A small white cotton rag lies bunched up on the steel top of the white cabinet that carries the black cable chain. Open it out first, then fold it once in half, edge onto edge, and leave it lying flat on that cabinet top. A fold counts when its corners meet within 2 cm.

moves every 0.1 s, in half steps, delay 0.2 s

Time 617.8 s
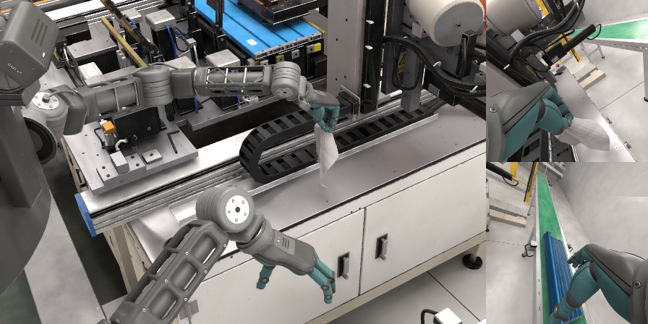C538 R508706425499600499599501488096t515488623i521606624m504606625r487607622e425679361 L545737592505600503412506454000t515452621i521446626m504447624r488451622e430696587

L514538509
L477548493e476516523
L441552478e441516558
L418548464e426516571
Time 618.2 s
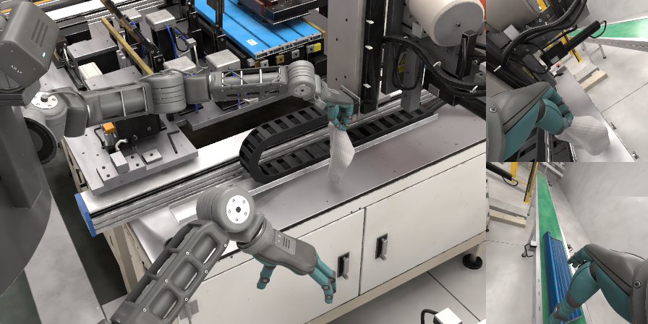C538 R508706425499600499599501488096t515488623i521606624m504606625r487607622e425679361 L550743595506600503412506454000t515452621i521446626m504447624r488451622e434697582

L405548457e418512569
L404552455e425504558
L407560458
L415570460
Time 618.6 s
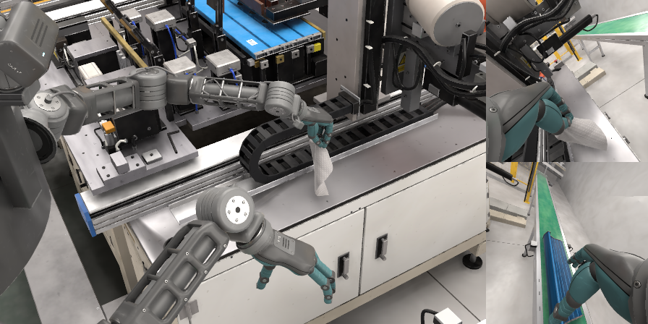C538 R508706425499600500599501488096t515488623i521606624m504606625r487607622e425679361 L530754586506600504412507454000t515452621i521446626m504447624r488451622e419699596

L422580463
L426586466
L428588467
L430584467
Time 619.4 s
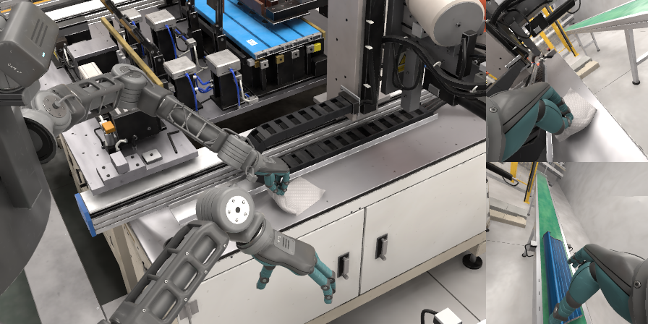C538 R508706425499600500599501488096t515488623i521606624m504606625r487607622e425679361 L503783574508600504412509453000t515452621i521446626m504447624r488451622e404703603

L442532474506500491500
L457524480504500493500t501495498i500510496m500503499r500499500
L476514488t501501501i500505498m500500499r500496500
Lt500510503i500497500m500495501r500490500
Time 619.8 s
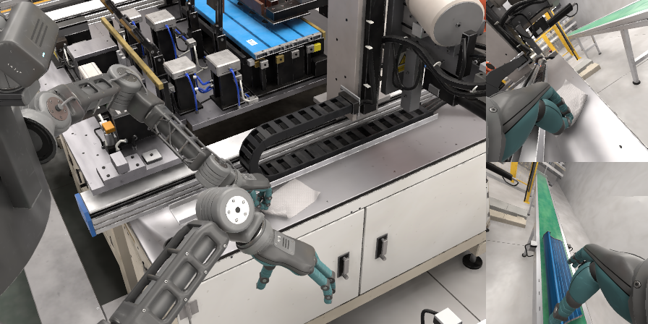C538 R508706425499600500599501488096t515488623i521606624m504606625r487607622e425679361 L492790569514599508413517454000t515453621i521446626m504447624r488451622e400704604

L499500498500500502500t499514503i500494500m500493501r500489500
L495500497t500516503i500491500m500490501r500489500
L493498496497500503500t500510501i500493500m500494500
L489498495497500505500t500507500i500493500m500494500r500493500
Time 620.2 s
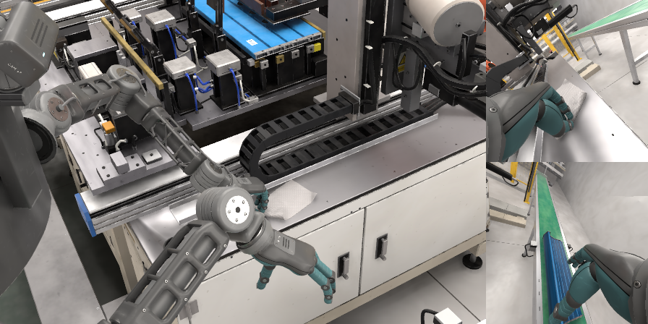C538 R508706425499600500599501488096t515488623i521606624m504606625r487607622e425679361 L490790568514599508413516454010t515466624i521440625m504440625r488440622e400704604

L487496493496500507500r500496500
L482494490496500507500t500505500i500495500m500494500r500494500
L476490488494500509500m500496500
L478490489496500509500
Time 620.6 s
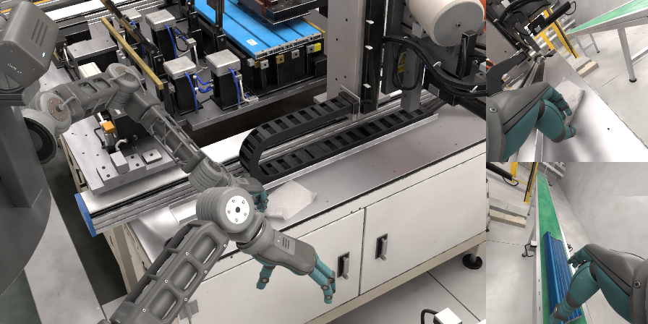C538 R508706425499600500599501488096t515488623i521606624m504606625r487607622e425679361 L487790566510599506412511454024t515473624i521433625m504433625r488433622e399703605

L487494493i500499500
hold
hold
hold
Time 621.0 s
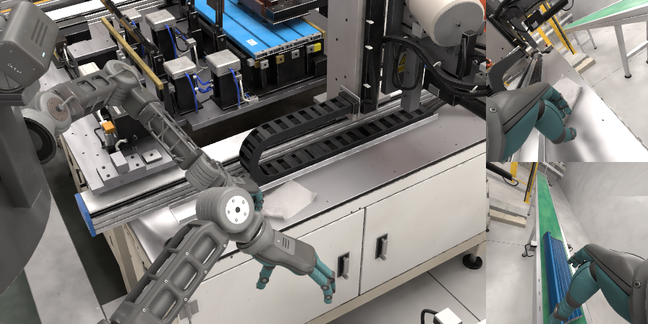C538 R508706425499600499599501488096t515488623i521606624m504606625r487607622e425679361 L484789564506600504412507453029t515475624i521431625m504431625r488430622e399701606

hold
hold
L500498500
hold
L502498500
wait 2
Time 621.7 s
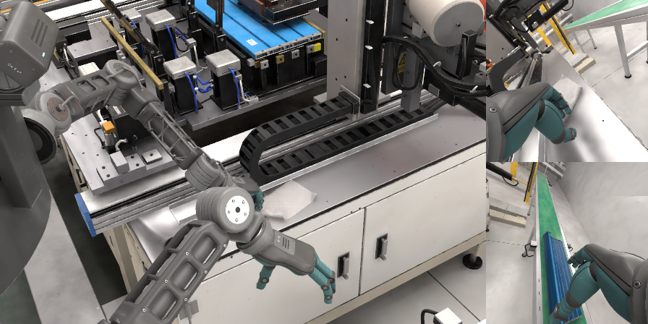C538 R508706425499600500599501488096t515488623i521606624m504606625r487607622e425679361 L484788565506600504412507453029t515475624i521431625m504431625r488430622e399701606

hold
L500476500497500503500t500501500i500499500m500499500r500499500
L502452500497500505500
L512444503497500505500
L518460502t500501500
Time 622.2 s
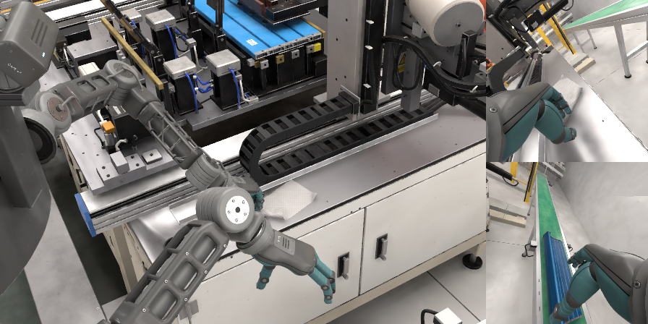C538 R508706425499600499599501488096t515488623i521606624m504606625r487607622e425679361 L484785564505600503412505453030t515476624i521431625m504430625r488429622e398698607

L527478500
L529494499500500502500e518506492
L520502501
L512502501
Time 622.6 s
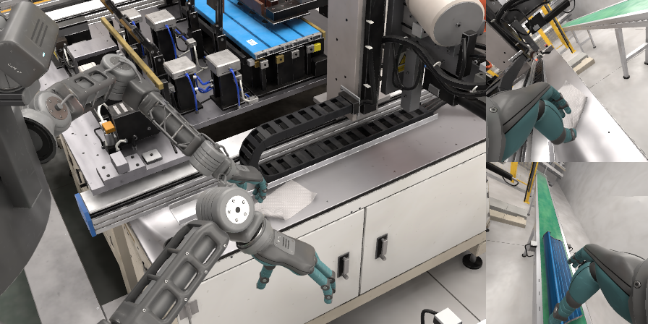C538 R508706425499600499599501488096t515488623i521606624m504606625r487607622e425679361 L488778565502600502412503453031t515476624i521430625m504430625r488429622e400698606

hold
hold
hold
hold
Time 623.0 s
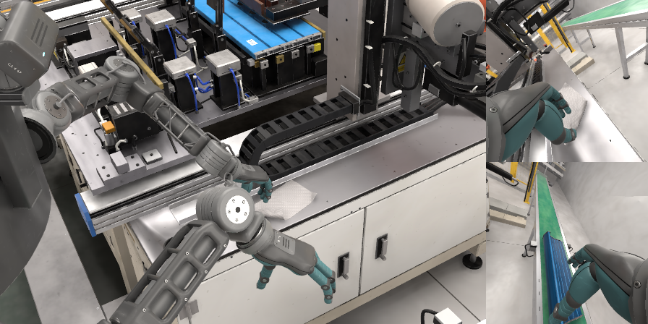C538 R508706425499600499599501488096t515488623i521606624m504606625r487607622e425679361 L490779565502600502412502453031t515476624i521430625m504430625r488429622e401698606

L520498519500494500500
L544494539500488500500
L570490560500484502500
L585490569500480502500
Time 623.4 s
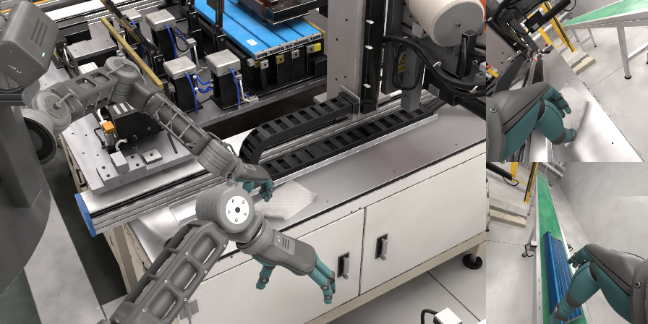C538 R508706425499600499599501488096t515488623i521606624m504606625r487607622e425679361 L494779568502600502413502450031t515477624i521430625m504430625r488429622e402699605

L590492572498478501500
L588496572500480500500
L583502567
L574510560
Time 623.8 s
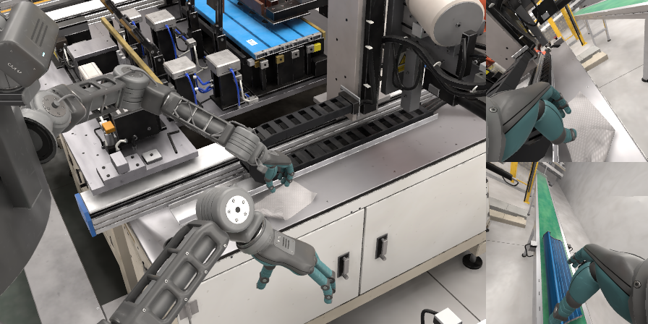C538 R508706425499600499599501488096t515488623i521606624m504606625r487607622e425679361 L511777582500600500421500439031t515477624i521430625m504430625r488429622e410704600

L559510547
L542508532
L523506518
L510502509
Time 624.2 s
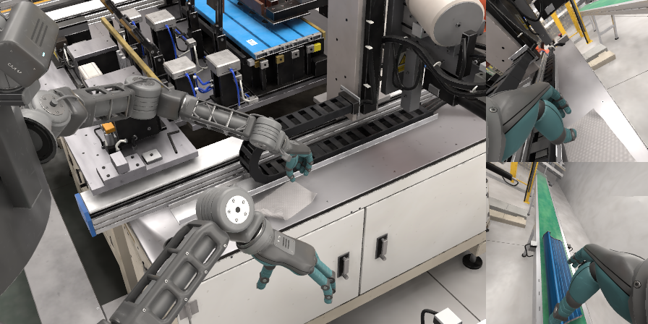C538 R508706425499600499599501488096t515488623i521606624m504606625r487607622e425679361 L524778592500600501422500437031t515477624i521430625m504430625r488429622e417707594

hold
hold
L498500500500498500500
hold
hold
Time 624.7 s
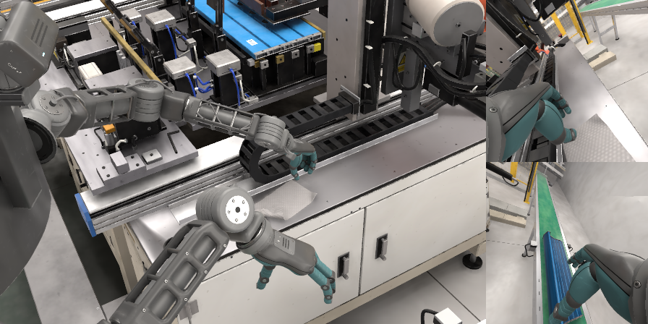C538 R508706425499600499599501488096t515488623i521606624m504606625r487607622e425679361 L525779593500600501422501438031t515477624i521430625m504430625r488429622e418708593

L491506486497496503500t500488500i500512500m500512500r500512500
L481514467494490507500e502498499
L468522445489484510500t501498500i500502500m500501500r500507500
L462524436487480511500t501493498i500504498m500502499r500504500
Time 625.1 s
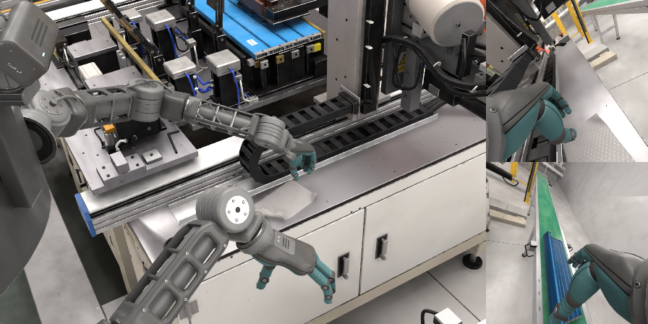C538 R508706425499600500599501488096t515488623i521606624m504606625r487607622e425679361 L524779591499600500424499436020t515471624i521436626m504436626r487435622e419708593

L461524438487480513500t500499499i500503499m500502499r500502500
L469524448489482512500t501491498i499508499m500506499
L480526464492488508500t501488496i499508498m500505498
L487532478t501487496i499508498m501505499
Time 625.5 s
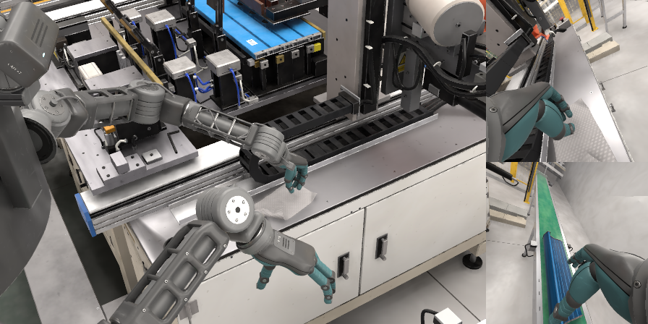C538 R508706425499600499599501488096t515488623i521606624m504606625r487607622e425679361 L516784579492599491433488427009t515465623i521442625m504440625r488441622e419710591

L492536492t499505502i501496501m500499501
L497536497i501497501
L499522498502500499500i500497501m500497501r500499500
L497508495505500495500t500506501i500495501m500495501r500496500
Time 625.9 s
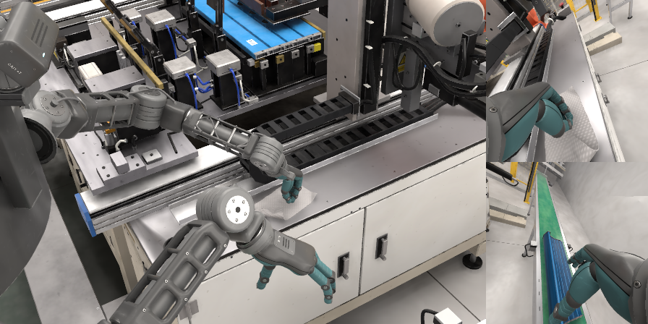C538 R508706425499600499599501488096t515488623i521606624m504606625r487607622e425679361 L514791575490599488436484425003t515462623i521444625m504443625r488441622e419713589

L494504492505500495500t500506501i500492501m500494501r500495500
L492504492505500495500t500506501i500491501m500493501r500495500
L493504494505500497500t500506500i500490501m500492500r500495500
L493504494t500505500i500489501m500492501r500496500
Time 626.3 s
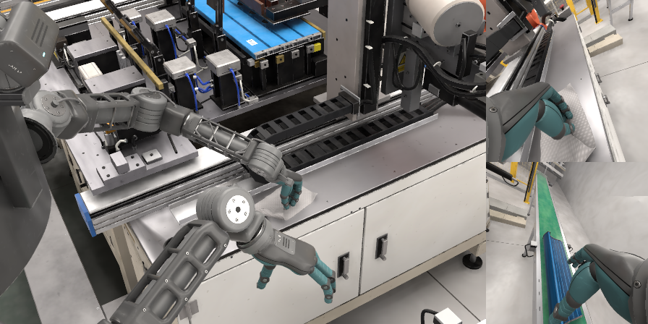C538 R508706425499600500599501488096t515488623i521606624m504606625r487607622e425679361 L514792574493599491436488424013t515468624i521441625m504439625r488437622e419713590

L493504494502500499500t500505500i500488501m500491501r500495500
L491504494502500499500t500505500i500487501m500491501r500495500
L491506494502500499500t500505500i501488500m500491500r500495500
L493506496t500505500i501489500m500491500r500495500
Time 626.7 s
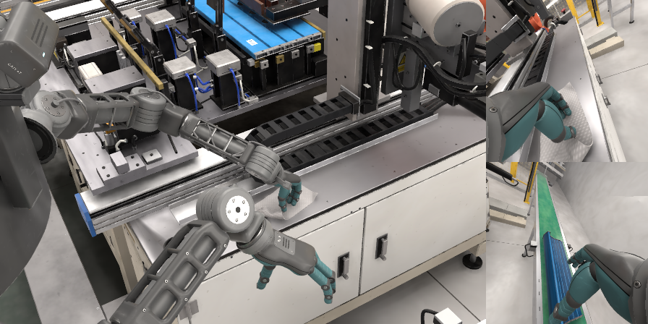C538 R508706425499600500599501488096t515488623i521606624m504606625r487607622e425679361 L513791573495600493436492424028t515474625i521431625m504431625r488431622e418714590

L493506494502500500500t500504500i501490500m500492500r500496500
L493506494502500500500t500506500i500490500m500492500r500495500
L491506494i500493500
L493506494502500500500t500506500i500493500m500494500r500495500
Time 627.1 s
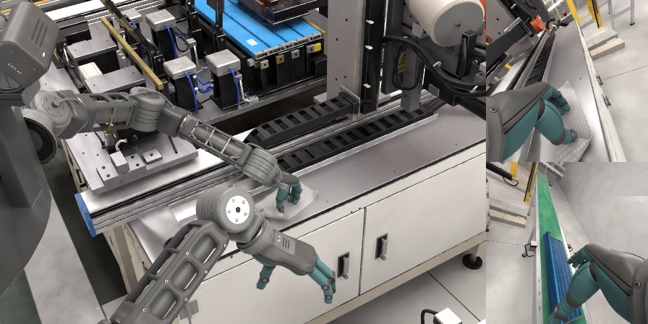C538 R508706425499600500599501488096t515488623i521606624m504606625r487607622e425679361 L512792572496600495436494424044t515480624i521420625m504421625r487425622e418714590

L493506494
L493506494500500500500t500505500i500495500m500495500r500495500
L491504494m500496501
L491504494t501505500i500496501m500495501r500495500
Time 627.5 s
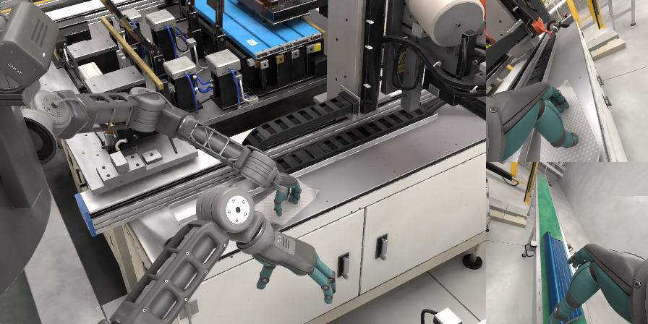C538 R508706425499600500599501488096t515488623i521606624m504606625r487607622e425679361 L511792571497600497436495423056t515486624i521414625m504415624r487420622e417714590

L493504494
L493506494500500500500t500505500i500500501m500496501r500495500
L493506494t500504500
L491506494t500506500i500499500m500495501r500495500
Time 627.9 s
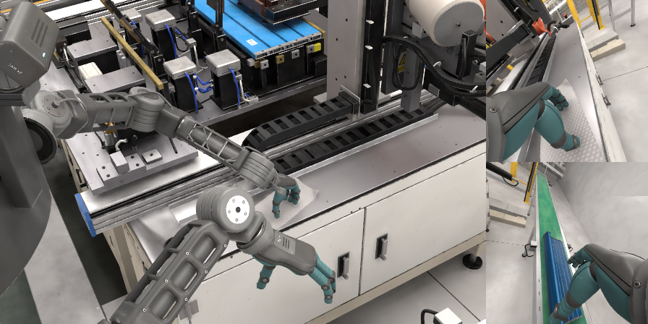C538 R508706425499600500599501488096t515488623i521606624m504606625r487607622e425679361 L510791570497600497436495423066t515491625i521409625m504410625r487415622e417714591

L492506492t500504500r500496500
L492506492t500505500i499496499m500494500r500494500
L491506494500502502500i500497500r500496500
L493506494t500505500i500496500m500494500r500495500
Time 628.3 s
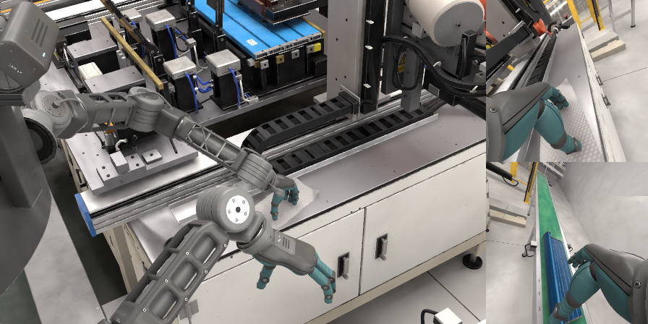C538 R508706425499600500599501488096t515488623i521606624m504606625r487607622e425679361 L509791569498600497436496423074t515497625i521409626m504406625r487409622e416714591

L493504494500500500500t500504500
L493504494t500505500i500496500m500494500r500495500
L493504494
L493504494t500505500i500495500m500495500r500495500
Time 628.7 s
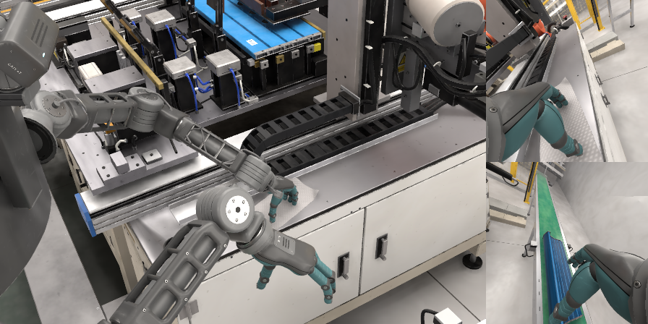C538 R508706425499600500599501488096t515488623i521606624m504606625r487607622e425679361 L508792568498600498436497423085t515502625i521404625m504400625r487404622e416714591

L493504494
L493504494t500505499i500496499m500495501r500495500
L495504497i500497499
L493500494
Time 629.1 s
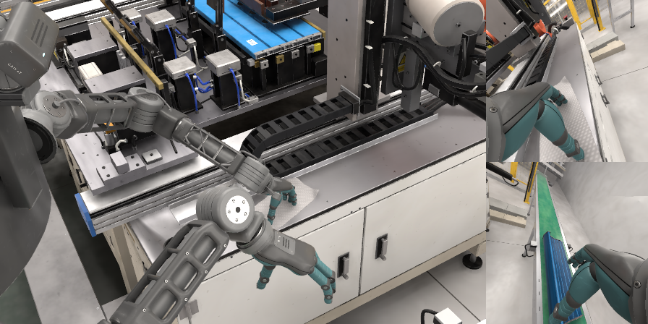C538 R508706425499600500599501488096t515488623i521606624m504606625r487607622e425679361 L507792567498600498436497423096t515508624i521398625m504394624r487398622e416714591

L490484491i500499500m500500501
L486466491500502502500t500495501i500507501m500507501r500505500e496478516
L485456503500504500500t500489501i500515501m500514500r500511500
L483462519502510499500t500487500r500511499
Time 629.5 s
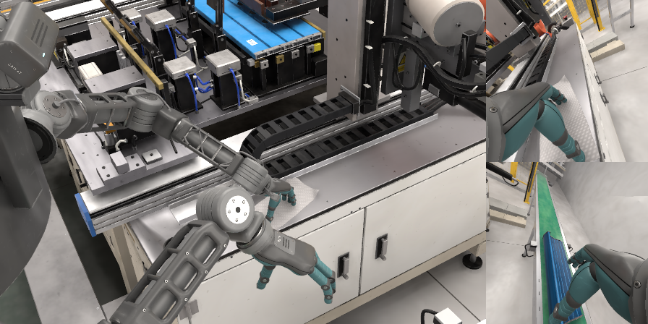C538 R508706425499600499599501488096t515488623i521606624m504606625r487607622e425679361 L506790565498600498436497423096t515510624i521395625m504391626r487395622e415713593

L475468546502516499500t500489500i500510500m500510500r500510499
L469470565502522499500t500490500i500511500m500512500r500511500
L471474563502520499500t500487500i500511500m500512500r500513500
L479484544500516498500t500488500i500511500m500512500r500512500
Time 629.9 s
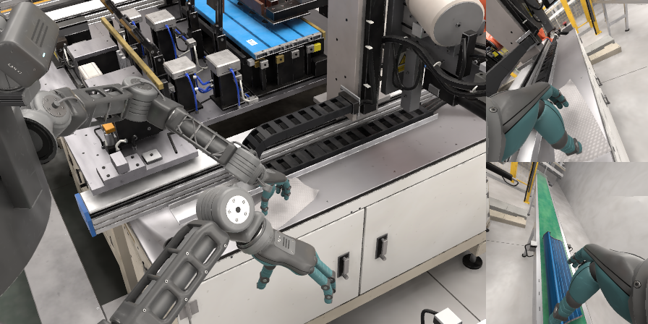C538 R508706425499600499599501488096t515488623i521606624m504606625r487607622e425679361 L501783570499600499430499429071t515496624i521412626m504407626r487409621e409705600

L491494521t500490500i500511500m500512500r500512500
L498496508t500491500i500506500m500512500r500505500
L500498502500500500500t500498500i500505500m500506500r500505500
Lt500497500m500505500r500503500
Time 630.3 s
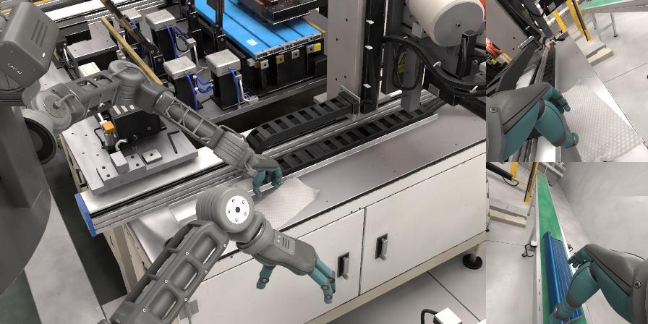C538 R508706425499600500599501488096t515488623i521606624m504606625r487607622e425679361 L498780578500600500423500436042t515482625i521427626m504423626r487425622e404700604

Li500503499m500502499r500503500
Lt501492499i500505499m500503499
Lt500498500i500499500m500501500
L512506503500498500500t500510500i500488500m500490500r500490500
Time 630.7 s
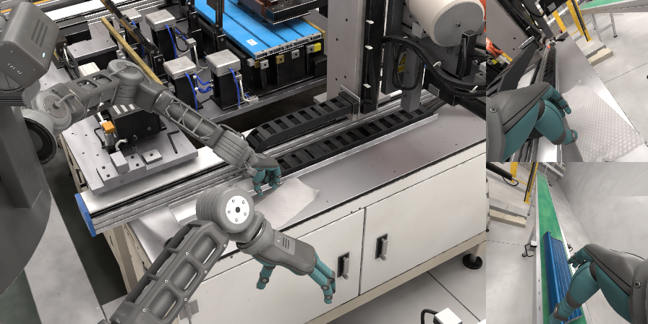C538 R508706425499600499599501488096t515488623i521606624m504606625r487607622e425679361 L498779578500600500423500436031t515477624i521432625m504430625r487429621e404700604

L532514505500494500500
L550522507502490499500
L558528507502488499500i500497500r500498500
L550534507502490499500
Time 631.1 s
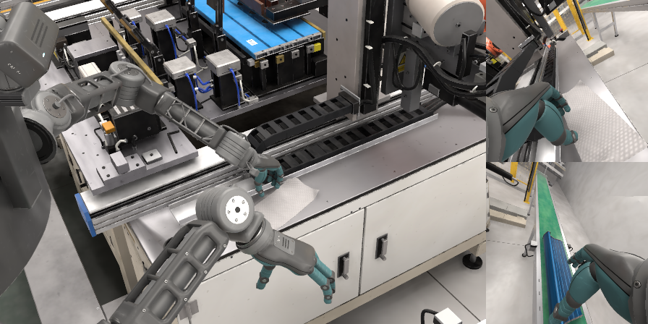C538 R508706425499600499599501488096t515488623i521606624m504606625r487607622e425679361 L502781579500600500425500434049t515485625i521421625m504421625r487420622e407704602

L534538506500494500500
L518540502
L508538502
L504530499500502498500
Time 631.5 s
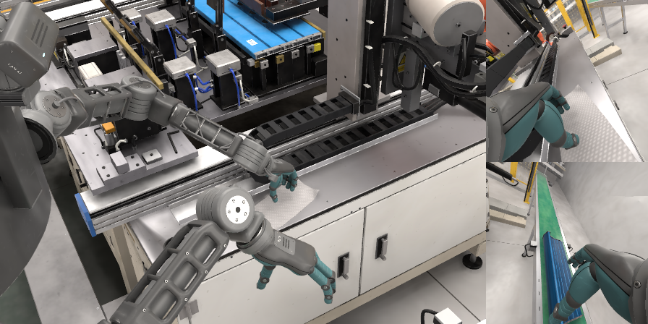C538 R508706425499600499599501488096t515488623i521606624m504606625r487607622e425679361 L511788581500600501429500430052t515487624i521420625m504420625r487419622e413710595

L502516499500504498500
L503506497500510500500
L501506496500516500500
L504506493500520500500t501498500
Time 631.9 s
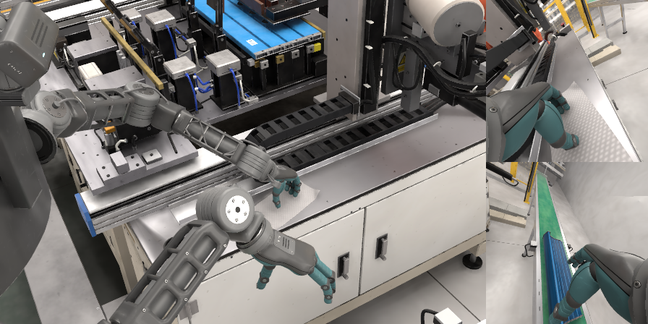C538 R508706425499600500599501488096t515488623i521606624m504606625r487607622e425679361 L512792581501600501428501431053t514488624i521420625m504420625r487419622e414712594

L504506493500524500500m500500501
L504506493502524500500t502498500e499490504
L503506495502520500500t502498500
L501506494500516500500
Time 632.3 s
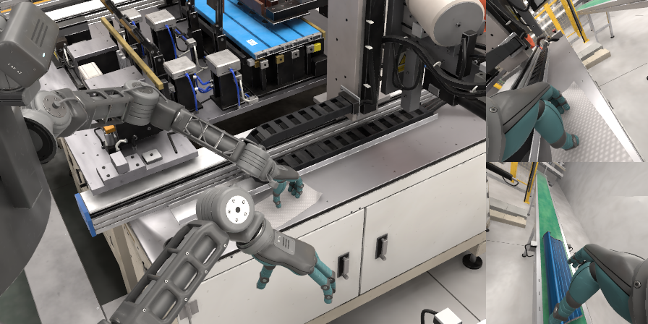C538 R508706425499600500599501488096t515488623i521606624m504606625r487607622e425679361 L513792580501600500419501442052t514488624i521420625m504420625r487419622e413710595

Lt501498500m500499500
L497494497500506500500t501498500
L499472498m500498500
L495454495t500495500i500510500m500505500r500505500
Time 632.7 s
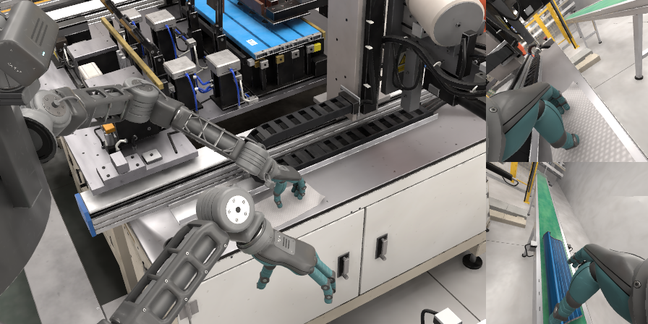C538 R508706425499600500599501488096t515488623i521606624m504606625r487607622e425679361 L514792579501600501414501449051t515487624i521420625m504420625r487419622e413709596

L486446491t499495500m500506500
L464458479i500505500m500505500r500505500
L440470466t499496500i500503500m500505500r500505500
L424480456500500500500t500497500m500505500r500505500
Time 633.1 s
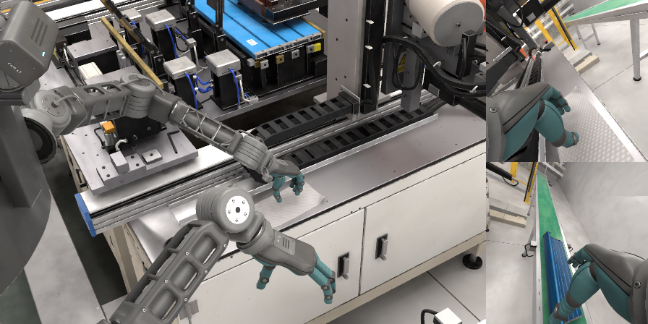C538 R508706425499600500599501488096t515488623i521606624m504606625r487607622e425679361 L511783577501600501413501450039t515481624i521428625m504425625r487424622e410705600

L419484450500500498500t500496500
L430488457t500496500i500502500m500501500
L448492469t501490498i500506499m500502499
L471494483t500499500i500499500m499500500
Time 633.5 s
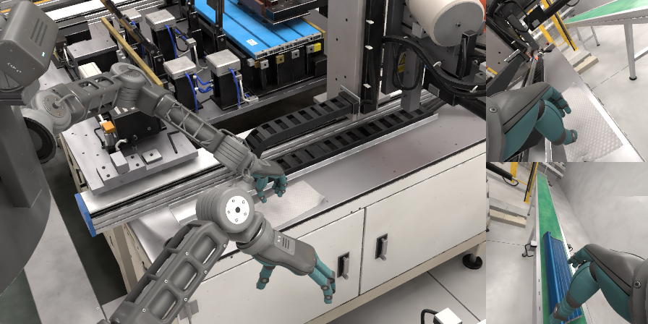C538 R508706425499600500599501488096t515488623i521606624m504606625r487607622e425679361 L497780569502600502413503450033t515478624i521430625m504430625r487429622e403700605

L488498491m500500501
L497500497m500499501
Li500499500
Lt500501500
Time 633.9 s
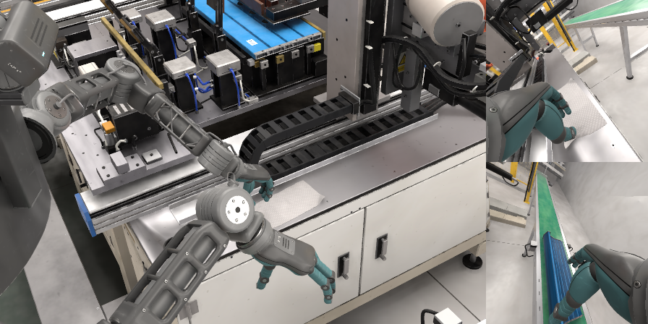C538 R508706425499600500599501488096t515488623i521606624m504606625r487607622e425679361 L491779566502600502413502450030t515475624i521430625m504430626r487429622e401699605

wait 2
L503524497501498496500
L505550495503498495500
L503560495503498495500
L503552497e513524487
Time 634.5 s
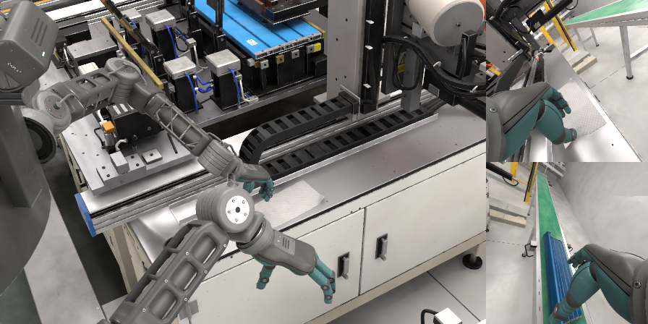C538 R508706425499600500599501488096t515488623i521606624m504606625r487607622e425679361 L492783565504600502414504450032t515476624i521430625m504429626r487429622e402702604

L500542500
L502536500m500501499r500502500
L502522500500500498500t500494499i500502500m500503499
L501512502t500496500i500504500m500505500r500504500
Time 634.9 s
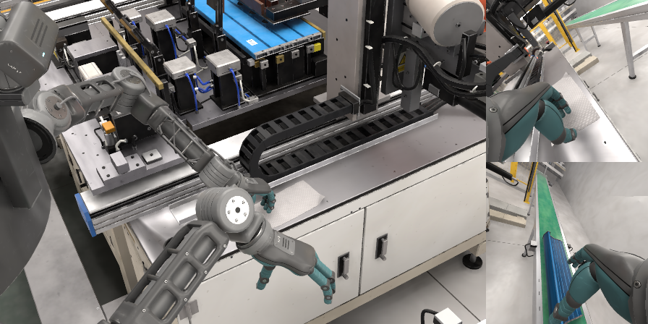C538 R508706425499600499599501488096t515488623i521606624m504606625r487607622e425679361 L493791565505600503414506449032t515476624i521430625m504429626r487429622e404706602

L499512504502498499500
L501512504i500504500m500504500r500505500
L501512502503500497500t501496500i500504500m500503500
L501512502i500504500m500504500r500505500
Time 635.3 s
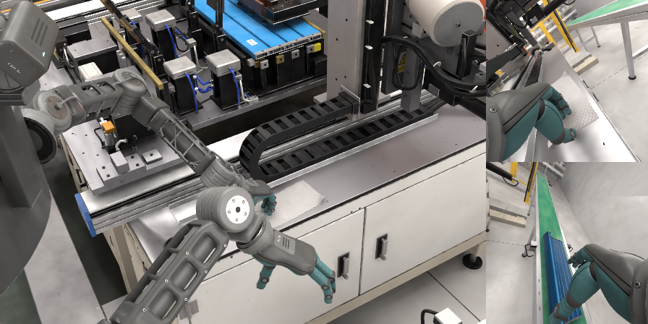C538 R508706425499600500599501488096t515488623i521606624m504606625r487607622e425679361 L493792565506600503414507449026t514475624i521433625m504434625r487433622e404706602

L501512504505500497500t501496500i500504500r500503500
L501512504505500495500t501498500i500501500m500501500r500505500
L501512504505500495500t501490498i500504499m500502499r500505500
L499514504503500495500t502486497i500506498m500504498
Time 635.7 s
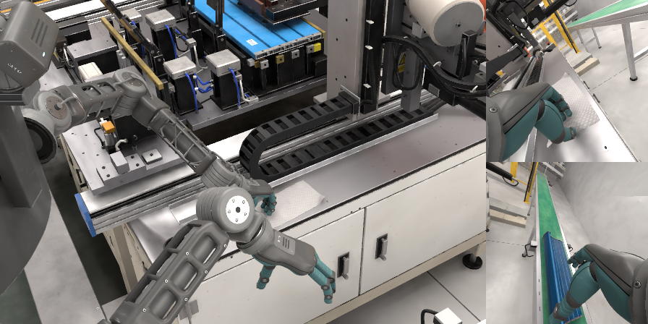C538 R508706425499600500599501488096t515488623i521606624m504606625r487607622e425679361 L495792566507600504414509449020t514474624i521438625m504438625r487438622e405707602

L501512504506500493500t502482495i499509497m500505498
L501510502506500493500t502484495i499508497m500505498r500501500
Li500506498m500504499r500502500
hold
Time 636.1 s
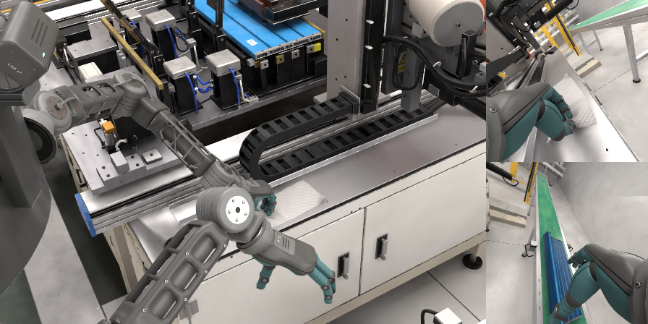C538 R508706425499600500599501488096t515488623i521606624m504606625r487607622e425679361 L495793566511599507415513450001t516459621i520445623m504443623r487443622e404708601

L500504502500500498500t501491497i500507498m500503500r500502500
Lt501491497i499508498r500502500
Lt501490497m500503500r500502500
Lt501489496i499510497m500504499r500503500
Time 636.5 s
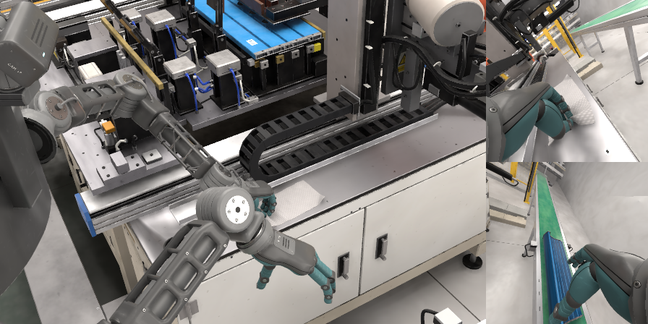C538 R508706425499600500599501488096t515488623i521606624m504606625r487607622e425679361 L496793566513599508415515450000t516458621i521444624m504445623r487445622e404708601

hold
Lt501488496m501504499r500502500
hold
L500498502r500501500
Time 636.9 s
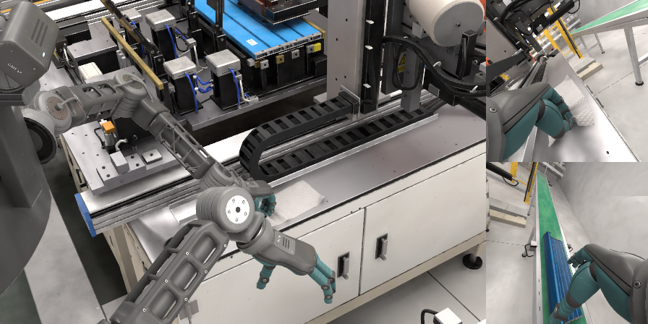C538 R508706425499600500599501488096t515488623i521606624m504606625r487607622e425679361 L496792566514599508415516450000t516459621i520444625m504446624r487448622e404708601

L505476505t501489496m500504498r500501500
L516452512r500501500
L530436519499498504500r500501500
L543438528495498511500i500510497
L557452538490498518500t501490497m500504499
